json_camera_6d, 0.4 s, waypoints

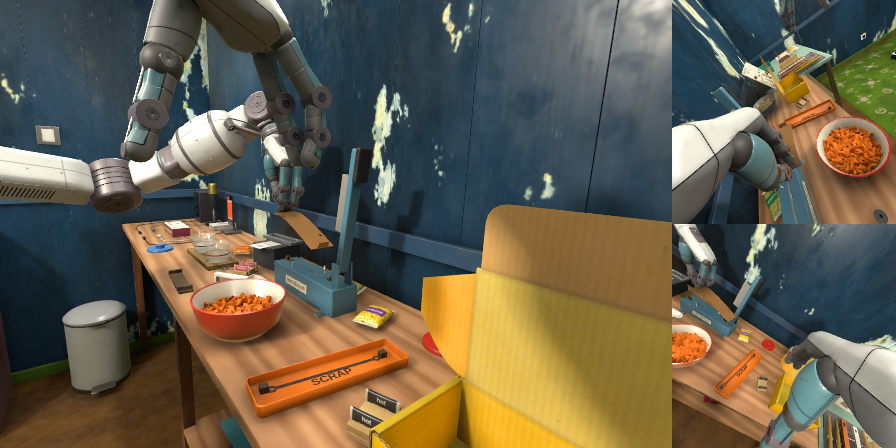R -92 -71 297, -2 98 18, 81 -9 58, 119, tips 21 -14 152, 30 130 154, 6 130 155. L -126 -49 799, -1 99 17, -66 -14 74, 0, tips 22 -49 153, 34 -65 155, 9 -67 154. Base. Camera 345, 2 -98 -18
{"right": {"position": [-0.092, -0.071, 0.297], "rotation": [-0.590, -0.158, 0.792, 0.807, -0.089, 0.584], "gripper": 0.119, "thumb": [0.021, -0.014, 0.152], "index": [0.030, 0.130, 0.154], "middle": [0.006, 0.130, 0.155]}, "left": {"position": [-0.126, -0.049, 0.799], "rotation": [-0.755, 0.101, -0.647, -0.655, -0.137, 0.743], "gripper": 0.000, "thumb": [0.022, -0.049, 0.153], "index": [0.034, -0.065, 0.155], "middle": [0.009, -0.067, 0.154]}, "base": [0.000, 0.000, 0.000]}

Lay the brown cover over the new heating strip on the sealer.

{"right": {"position": [-0.092, -0.070, 0.296], "rotation": [-0.590, -0.158, 0.792, 0.807, -0.089, 0.584], "gripper": 0.119, "thumb": [0.021, -0.014, 0.152], "index": [0.030, 0.130, 0.154], "middle": [0.006, 0.130, 0.155]}, "left": {"position": [-0.105, -0.060, 0.850], "rotation": [-0.755, 0.098, -0.648, -0.656, -0.140, 0.742], "gripper": 0.000, "thumb": [0.025, -0.065, 0.147], "index": [0.032, -0.057, 0.151], "middle": [0.008, -0.060, 0.150]}, "base": [0.000, 0.000, 0.000]}
